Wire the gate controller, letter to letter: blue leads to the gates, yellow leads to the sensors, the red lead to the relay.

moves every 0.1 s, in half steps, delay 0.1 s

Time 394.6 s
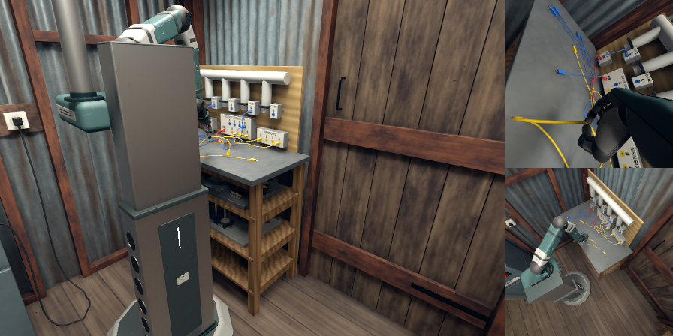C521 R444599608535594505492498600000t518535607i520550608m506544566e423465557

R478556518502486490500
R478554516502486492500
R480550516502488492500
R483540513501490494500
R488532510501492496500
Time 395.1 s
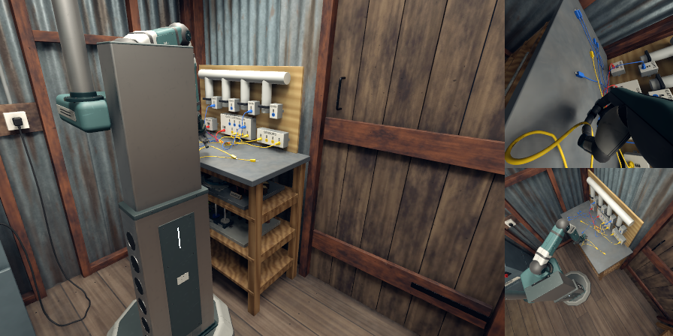C521 R439613613541591510479498598000t518535607i520550608m506544566e421479562

R490522508501494496500
R493514505
hold
R498502500
hold
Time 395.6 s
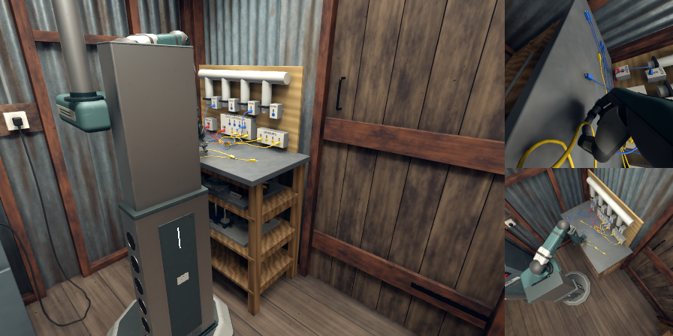C521 R437617615542590512476498597000t518535607i520550608m506544566e420482564

hold
R500500508
R501500516
R503502527499502504500
R505502538499504506500
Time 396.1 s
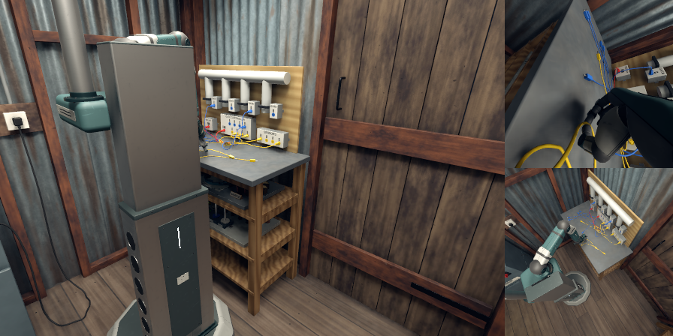C521 R437617618542590512477498597000t518535607i520550608m506544566e420483564

R505502546499504506500
R503502547499504506500
R503502547499504506500
R501502543499504506500
R501500533499504504500
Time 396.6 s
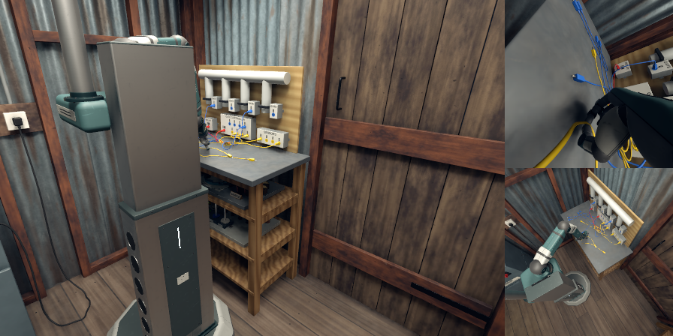C521 R438618630537593509481499598000t518535607i520550608m506544566e419487565

R500500520501502504500
R500500510
R499500504500500500500
hold
hold
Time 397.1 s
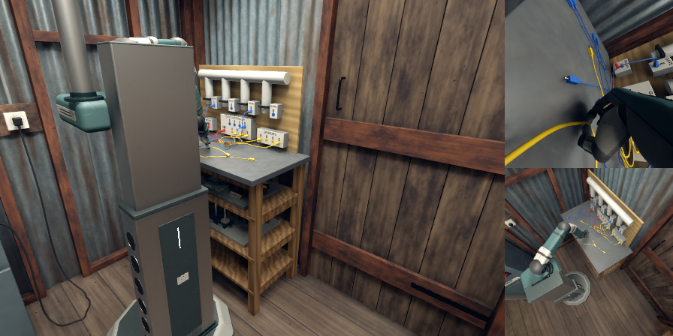C521 R438618633536593508482498598000t518535607i520550608m506544566e419489565

R496500507500502502500
R492500519499502504500
R485502532498504508500
R482502539500506510500
R483502533500506508500
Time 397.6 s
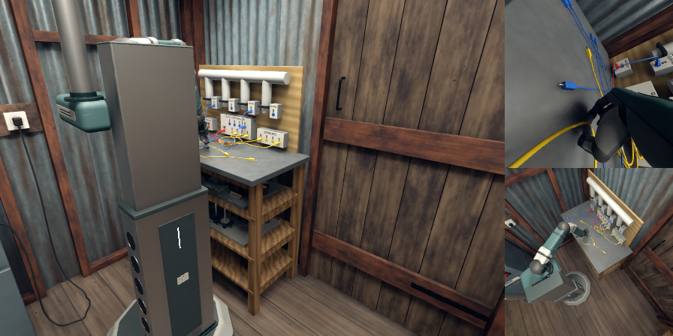C521 R436619638531595506485498599000t518535607i520550608m506544566e417491566

R487500524499504506500
hold
R497500504
R498500500502500500500
hold
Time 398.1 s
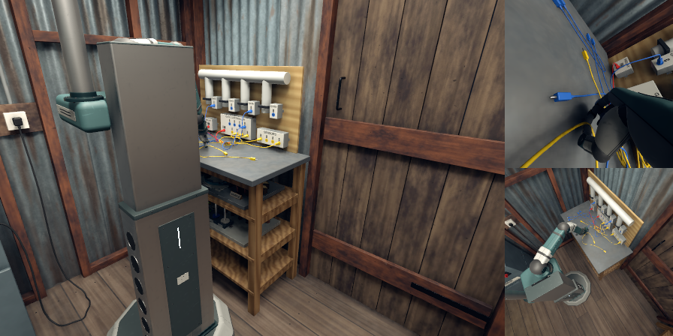C521 R434619642529596506487498599000t518535607i520550608m506544566e416493566

R500500500
hold
Rt500497506i498504506m500500502
Rt500481515i496524515m500500505
Rt501473516i496539516m500500506
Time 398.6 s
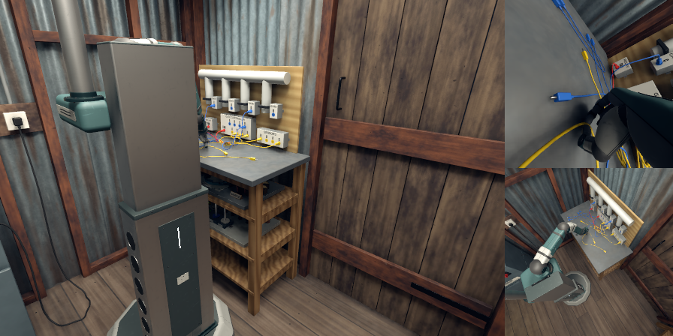C521 R434619642529596506487498599006t518530614i518557616m506544568e416493566

Rt498473510i497533509m500500506
Rt500478504i499525502
Rt501478502i500509500
Rt502480500i500502500
Rt501483499i500498500
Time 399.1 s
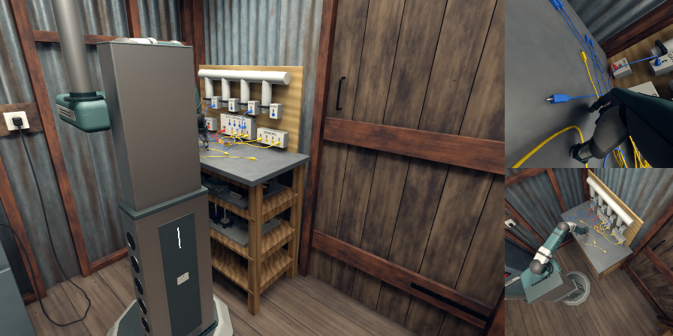C521 R434618642529596506487498599053t513500625i515594625m506544574e416492566

hold
Rt503496499
R498506498500500500500t502503501i500496501
R498504498t502509502i501493501m500500497
R498502498t502509502
R498500500m500500497
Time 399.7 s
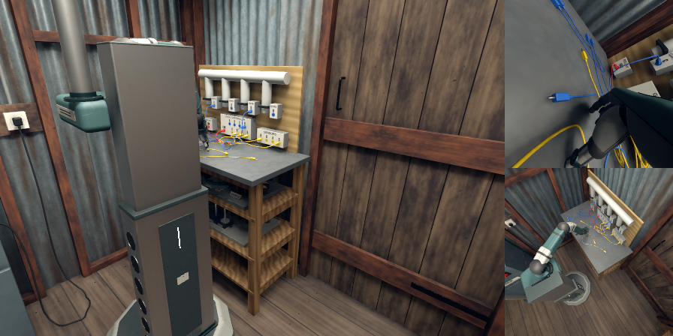C521 R434618642529596506486498599058t513494624i515591625m506544573e416492566

R498496500t502506501m500500497
R498494500m500500497
R498492500t501503500m500500497
R498490500m500500497
R498490500t500500499i500505499m500500506
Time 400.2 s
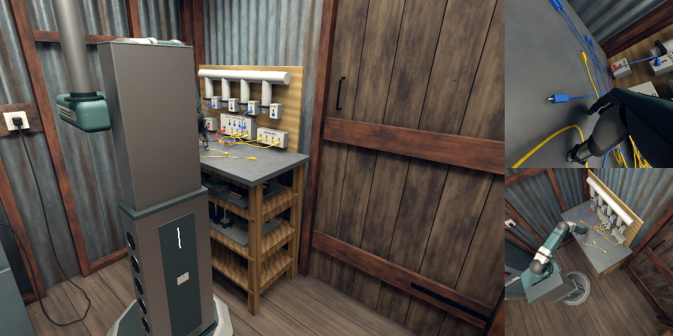C521 R434616641529596506486498599048t515502625i516586626m506544568e416490566

R500492500t500499500i500502500
R500492502t500500499i500504500
R500490500
R498484500
R498478500
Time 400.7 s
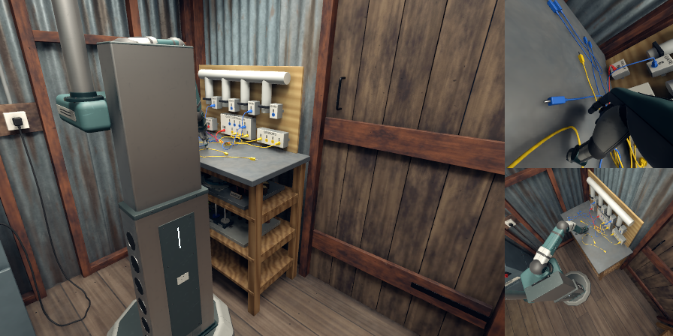C521 R433614641528596506486498599050t515502624i515591626m506544574e416487565

R496466499
R496454499
R496446499500498500500
R496448499
R496458499
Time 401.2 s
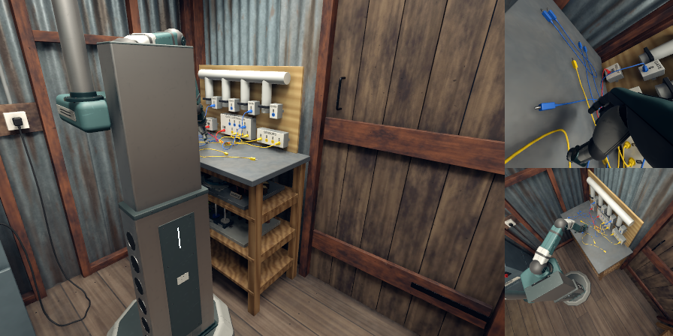C521 R432603641529596506486498599051t515502624i515591626m506544574e415477564

R498474500
R500488500
R500496500
hold
hold
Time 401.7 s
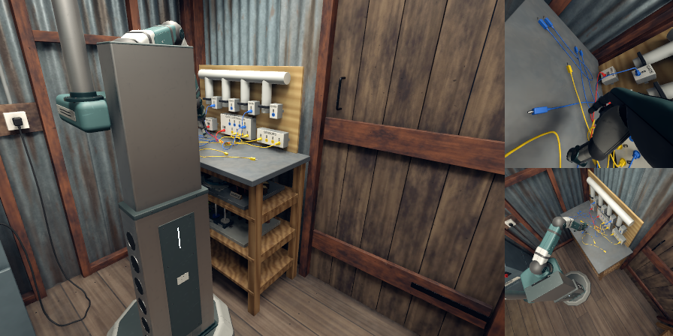C521 R432598641528596506486498599051t515502624i515591626m506544574e415474563

R499496484502504502500
R497492463505510507500
R494486431510518512500
R491480404513526517500
R489476385516530522500
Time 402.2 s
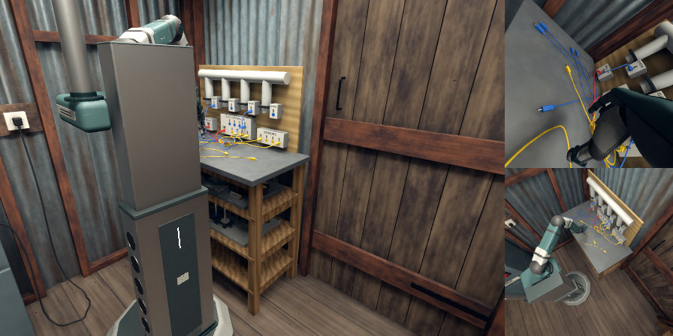C521 R431595628521597509498491600051t515502624i515591626m506544574e415465560

R489474375518534524500
R488474371517534526500
R490474371518534524500
R490478378518532524500
R490480390516530522500
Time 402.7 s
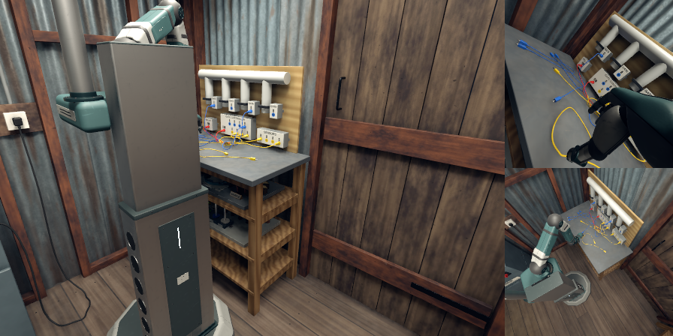C521 R427588596504597522531478592051t515502624i515591626m506544574e418455553

R492486419513522517500
R496492448508514510500
R499498475503506505500
R500500492
hold
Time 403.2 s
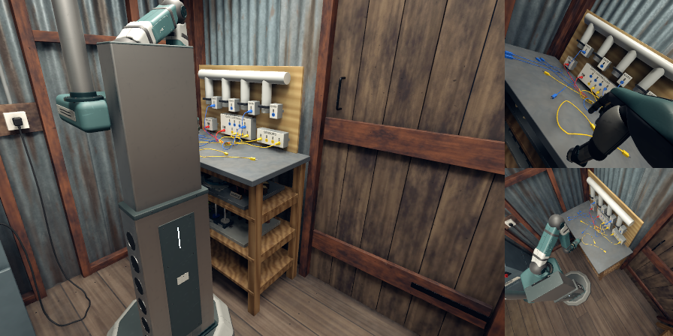C521 R425586583499596528543475587051t515502624i515591626m506544574e421455553

R500500500
Ri500501500
Rt500498501i500503500
Rt500494501i500507500
Rt501493500i500510499
Rt500492499i500510498
Rt500491498
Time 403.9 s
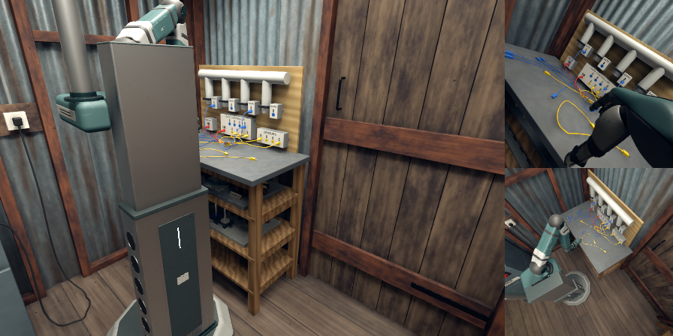C521 R425586584499596528543475587064t516494624i515602625m506544574e421455553

Rt500494499
Rt500496499
Rt500499500i500501500
hold
B501500500
B508500500
B522500500
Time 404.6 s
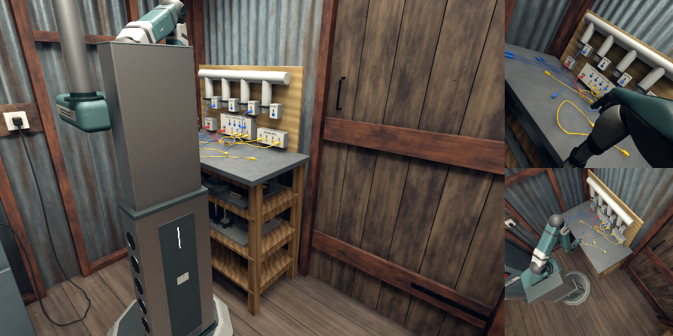C521 R425586584499596528543475587072t515488623i515605624m506544574e420455554

B537500500
B550500500
B557500501
B558500501
B554500501
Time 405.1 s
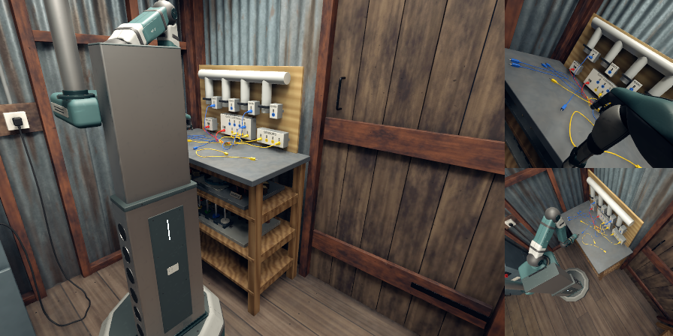C521 R409586600499596528543475587071t515488623i515605624m506544574e402455572

B546500500
B534500500
B517500500
B506500497
B504500488
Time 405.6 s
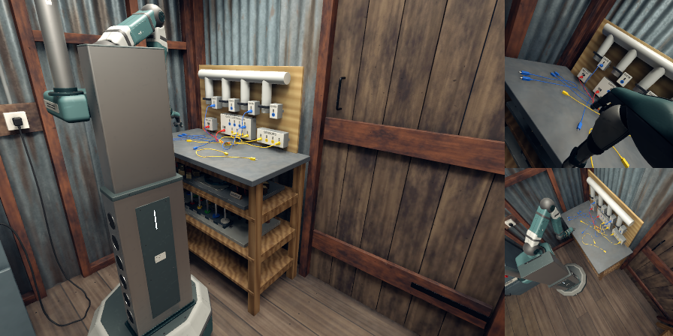C521 R396586613499596528543475587071t515488623i515605624m506544574e391455582

B508500475
R497502504 B514500463
B519499452
R502500500 B522499442
B525499434
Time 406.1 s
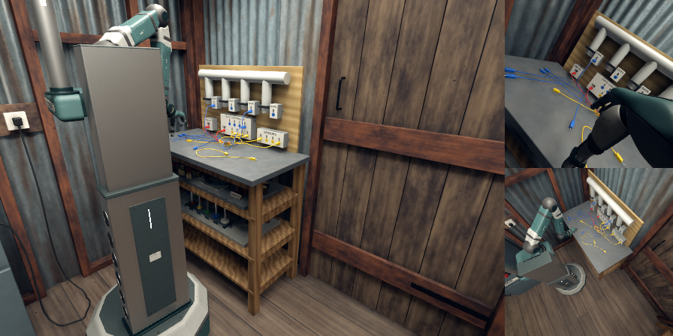C521 R405586615502596528554475581071t515488623i515605624m506544574e398455585

R502500500500502500500 B528498428
B529498423
B530498421
R500500498500500500500 B530498422
B530498422
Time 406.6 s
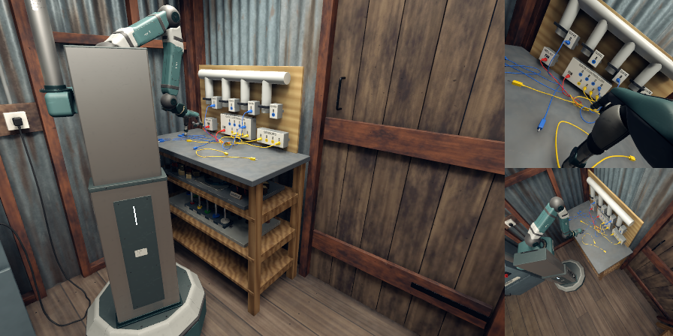C521 R426586615510596527574475563071t515488623i515605624m506544574e411455589

B529498425
B527498431
B524498438
B520499448
R500498500 B516499458
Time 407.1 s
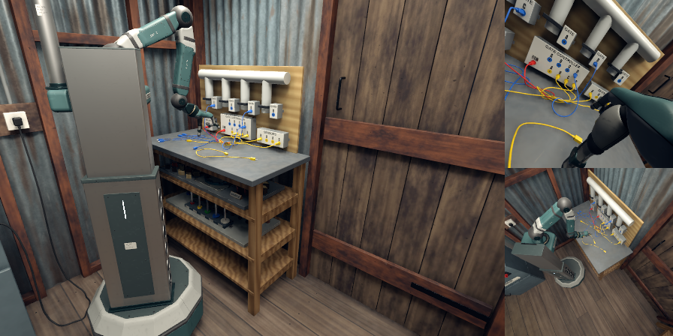C521 R445586611516596523587475542071t515488623i515605624m506544574e423455589

B512499469
R500500500 B508499481
B503500493
R498500500
hold
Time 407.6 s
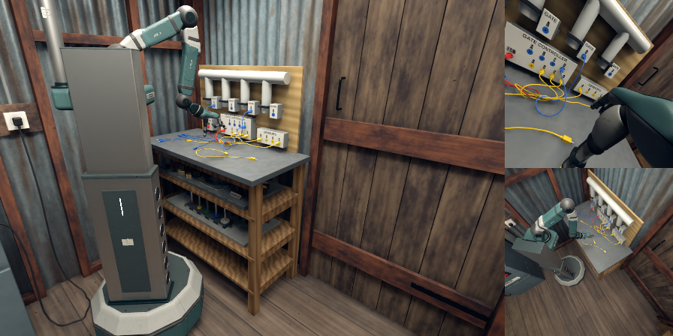C521 R450586609518596522590475535071t515488623i515605624m506544574e426455589

R500500500500500500500
R500500502
hold
hold
R500500500t500503501i500499500
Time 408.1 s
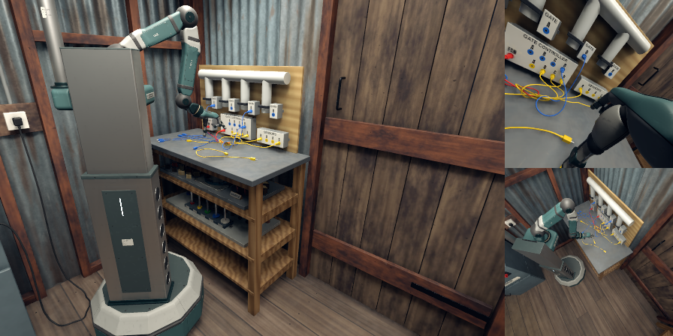C521 R450586608518596522590475535071t515488623i515605624m506544574e426455589

R504506501t500514501i500488501
R510514502498500502500t500513501i500487501
R518524504495498503500t500512500i500489500
R523530507491496504500t500510500i500490500
R525534507487492505500t500513500i500489500
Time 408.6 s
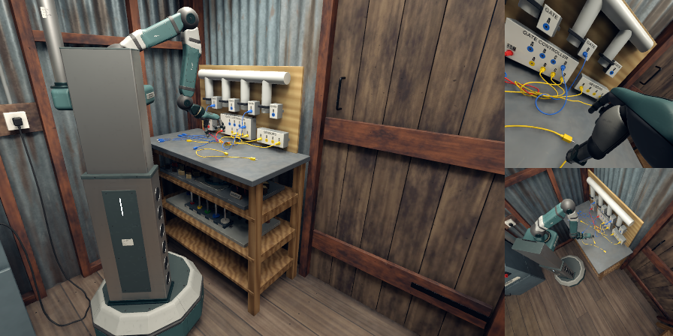C521 R453590609516597520590477536049t515503624i515590626m506544574e428458589

R525532507482490509500t500512500i500489500
R523528509480488510500t500511500i500489500
R519524508479486512500t500509500i500488500
R521528506480486510500t500509500i500494500
R525532507484490509500t499500500
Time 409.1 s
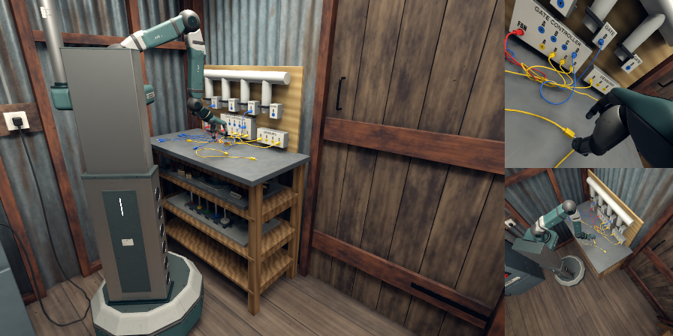C521 R458598611507600504587492548023t515520625i515571626m506544574e428460590

R525536507488494508500t500503499i500493499m500500499
R525536507493496505500t500503500i500497500m499500500
R520528504t500504499i500496499m500500499
R514518503t500502500i500501500m500500501
R508508502500500500500
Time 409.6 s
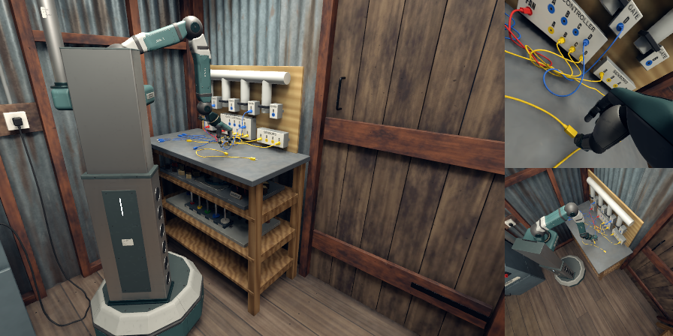C521 R464606612502600497585500553015t515525624i516566625m506544574e431466590

hold
hold
hold
R498512502
R495526503
